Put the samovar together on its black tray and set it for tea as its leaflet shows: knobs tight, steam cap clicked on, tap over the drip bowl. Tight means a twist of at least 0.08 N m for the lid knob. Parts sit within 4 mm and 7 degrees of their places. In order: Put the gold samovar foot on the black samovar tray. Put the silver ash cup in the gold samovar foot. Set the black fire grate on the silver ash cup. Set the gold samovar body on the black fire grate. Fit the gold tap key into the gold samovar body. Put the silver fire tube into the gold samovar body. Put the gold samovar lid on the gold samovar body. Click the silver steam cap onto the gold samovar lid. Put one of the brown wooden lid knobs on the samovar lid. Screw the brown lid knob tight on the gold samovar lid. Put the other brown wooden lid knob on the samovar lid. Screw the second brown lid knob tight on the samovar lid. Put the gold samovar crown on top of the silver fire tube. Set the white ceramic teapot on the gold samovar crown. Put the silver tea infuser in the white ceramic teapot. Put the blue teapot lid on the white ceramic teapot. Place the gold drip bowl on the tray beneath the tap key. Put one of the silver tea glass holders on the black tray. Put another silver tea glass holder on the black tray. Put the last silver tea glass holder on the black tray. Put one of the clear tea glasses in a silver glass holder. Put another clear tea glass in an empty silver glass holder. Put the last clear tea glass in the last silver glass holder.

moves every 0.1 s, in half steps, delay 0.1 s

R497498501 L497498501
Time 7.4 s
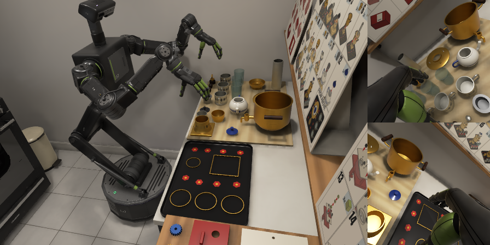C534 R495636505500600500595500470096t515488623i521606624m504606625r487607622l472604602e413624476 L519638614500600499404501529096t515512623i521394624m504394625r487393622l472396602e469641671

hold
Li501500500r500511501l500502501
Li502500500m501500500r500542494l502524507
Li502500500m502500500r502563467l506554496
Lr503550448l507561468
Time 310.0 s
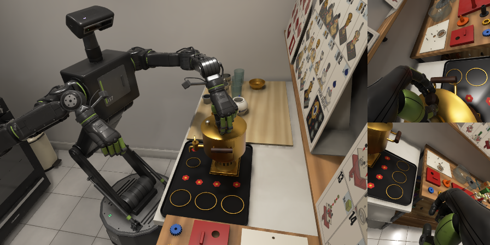C534 R425640421500600500584500445008t517531606i518564608m507543574r490541566l478539560e333613413 L518642447499600501464499593018t515470624i524437626m506437625r490457556l478458551e493611542

L498496504500504500500
hold
Lt502478493
L498496504500498500500t501489497i499506498m500505498
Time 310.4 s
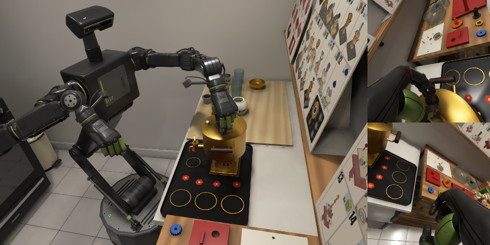C534 R425640421500600500584500445008t517531606i518564608m507543574r490541566l478539560e333613413 L518642447500600501467499594018t515470624i524437626m506437625r490457556l478458551e493611542

L498498504500496500500t500501500i500499500m500499500
L498498504500474500500t500502500i500497500m500498500
L498498504500438500500t500504500i500496500m500496500
L501498503500412500500t500505500i500494500m500494500r500501502l500501502
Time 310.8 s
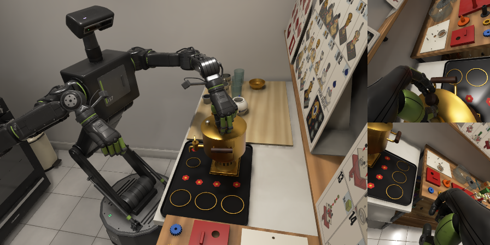C534 R425640421500600500584500445008t517531606i518564608m507543574r490541566l478539560e333613413 L518642447499600501447499585024t514473624i524434626m506434626r490457556l478458551e493610542

L500498500501396498500i499495500r500501504
L498496499501394498500r500503505l501502505
L498496499501402498500t501501500r500501506l500501503
L500498500501410498500l501502504
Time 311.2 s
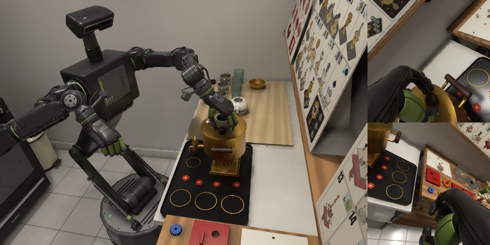C534 R425640421500600500584500445008t517531606i518564608m507543574r490541566l478539560e333613413 L518642446499600500404499527033t514477624i524429626m506429626r490460561l478460555e484606530

L499498502500434500500r500499503l501502503
L498498504502468501500r500500502l501501503
Lr500500502
hold
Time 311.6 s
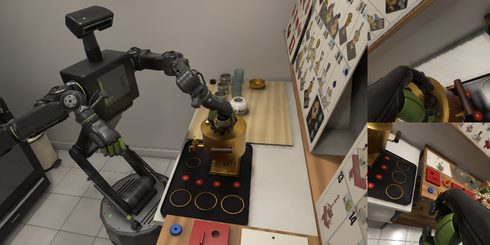C534 R425640421500600500584500445008t517531606i518564608m507543574r490541566l478539560e334613413 L518642446499600500400499497033t515477624i523429626m506429626r490460565l479461559e475605520

Ll500500501
L496498505t500499500i500502500m500502500
L495498506
L497498507t500495500i500506500m500506500
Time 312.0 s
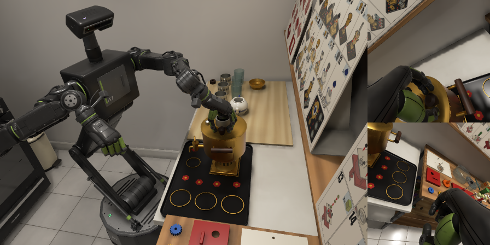C534 R425640421500600500584500445008t517531606i518564608m507543574r490541566l478539560e334613413 L518642447499600501400499497031t515476624i523430626m506430626r490460566l479461559e476605521

Lt500495500i500506500m500506500
Lt500495500i500506500m500506500
Lt500495500m500501500
Lt500497499i500503499m500503499
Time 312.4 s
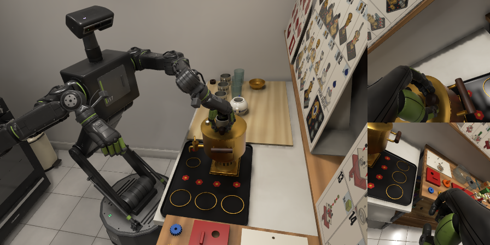C534 R425640421500600500584500445008t517531606i518564608m507543574r490541566l478539560e334613413 L518642447499600500400499497021t515472625i524436626m506435626r490460566l479461559e476605521

Lt501488497i499507498m500506497r500500498l500499498
Lt502480493i498511496m500511495r500500497l501500497
Lt502478492i498512496m500511495l501500497
Lt502478492i498513496m499512495r500500497l501499497
Lr500500497l501500497
Ll500500498
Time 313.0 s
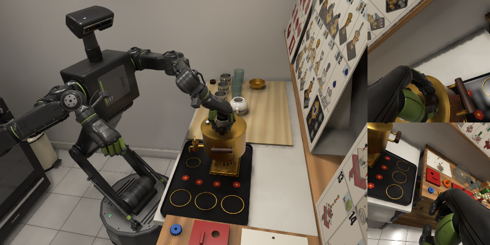C534 R425640421500600500584500445008t517531606i518564608m507543574r490541566l478539560e334613413 L518642447499600501400499497019t515470624i524437625m506436625r490460563l479461556e476605521

Lm500511496r500500497l500500498
hold
hold
L498496505498520499500r500499498l500499498
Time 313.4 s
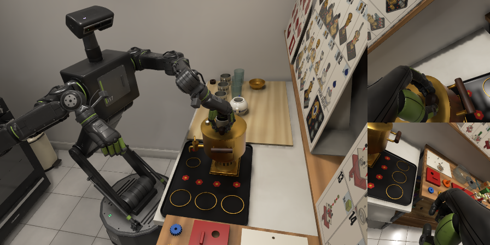C534 R425640421500600500584500445008t517531606i518564608m507543574r490541566l478539560e334613413 L518642447499600500400499497019t515470624i524437626m506437625r490460559l479461553e476605521

L498498505498540499500
L499498506500548500500e540500544
L500498504500548500500r499499499l500499499
L500498504499548502500
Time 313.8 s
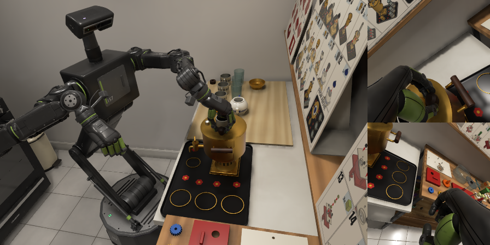C534 R425640422500600500584500445008t517531606i518564608m507543574r490541566l478539560e334613413 L518642447500600500403500525018t517470624i524437626m506437625r490459557l479460551e485606530

L498498504499548502500
L498498504500550500500t499478493r500499499l500499500
L498498504500550500500
L498498504499548502500
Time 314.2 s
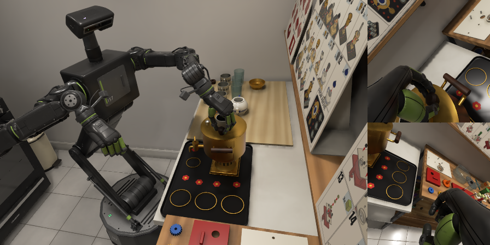C534 R425640421500600500584500445008t517531606i518564608m507543574r490541566l478539560e333613413 L518642447500600501418500558018t519470624i524437626m506438625r490458556l478458551e490608538

L498498504500494500500t496478492m500509496
hold
L499498502
hold
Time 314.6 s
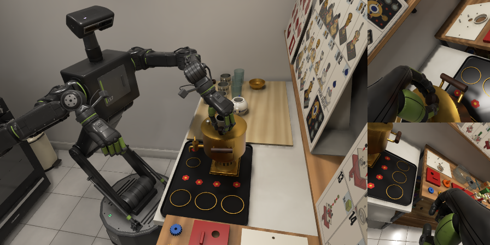C534 R425640421500600500584500445008t517531606i518564608m507543574r490541566l478539560e333613413 L517642447500600501419499559018t516470624i524437626m506437625r490457556l478458551e490608537

hold
L500498504500518500500
L500498504500532500500
L500498504498524499500
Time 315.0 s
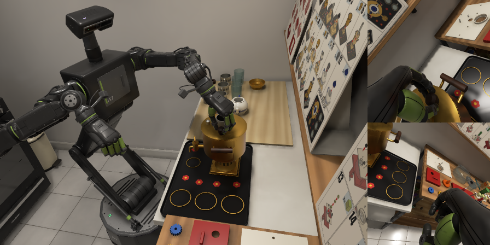C534 R425640421500600500584500445008t517531606i518564608m507543574r490541566l478539560e334613413 L517642447500600501424499566018t517470624i524437626m506438625r490457556l478458551e491609539

L500498504498510499500t496478492
hold
L499498502
L499496502500498500500t495479493
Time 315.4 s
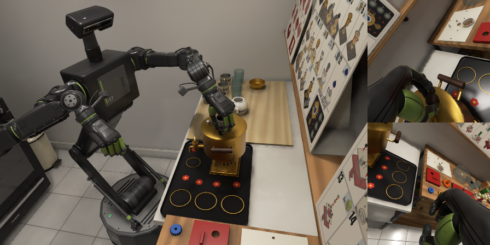C534 R425640421500600500584500445008t517531606i518564608m507543574r490541566l478539560e334613413 L518642447501600500429500571018t518470624i524437626m506438625r490457556l478458551e492610540

L499494502500484500500t494481493i499511496m500508497
L501494503500472500500
L503492503500476500500t495482494i498510497
L503494503500486500500t496483494i498509497m501508497
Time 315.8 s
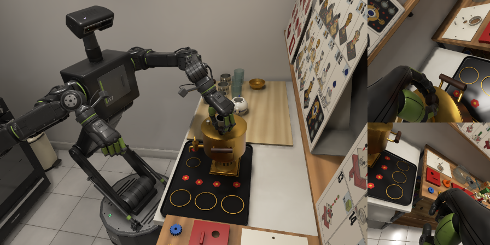C534 R425640421500600500584500445008t517531606i518564608m507543574r490541566l478539560e333613413 L518642447500600501421500561018t515470624i525438625m506437625r490457556l478458551e490609537

L505496502500490500500
L505496502500492500500t498483495
L505498502i498508498m500508497
L503500503
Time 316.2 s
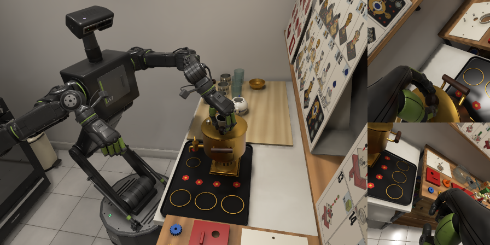C534 R425640421500600500584500445008t517531606i518564608m507543574r490541566l478539560e334613413 L518642446500600501416499555019t514471624i524438625m507437625r490457556l478458551e489608535

hold
hold
hold
L500496504500488500500
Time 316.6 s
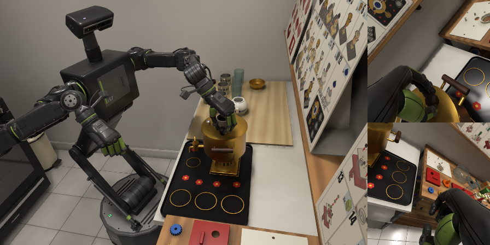C534 R425640421500600500584500445008t517531606i518564608m507543574r490541566l478539560e334613413 L518642446500600501416499555019t514471624i524438626m507437626r490457556l478458551e489608535

L501494503500476500500
L501492503500472500500t500482494e481486478
L500494504500474500500e483486479
L500498504500484500500
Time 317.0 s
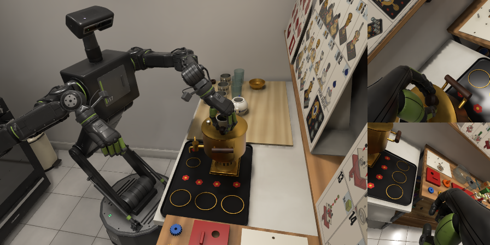C534 R425640421500600500584500445008t517531606i518564608m507543574r490541566l478539560e334613413 L519642446499600501409499540019t512471624i524439625m507436626r490457556l478458551e487607532

L500500504t504482495
hold
hold
hold
